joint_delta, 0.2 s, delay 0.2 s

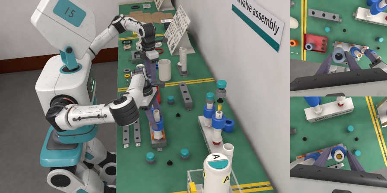R joints 111 27 -102 113 -88 86 -72, 436 -101 140, 24 -10 -97, -40 -92 0, 68. L joints 118 31 -93 96 115 -98 86, 430 117 256, 0 0 -100, 34 -94 0, 55. Torso joints 289. Base. Camera 394 -1103 994, 0 82 -57, 99 -5 -8

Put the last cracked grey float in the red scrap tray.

R528514522428553527411493 L481626512549468463327495 T499 B500500500
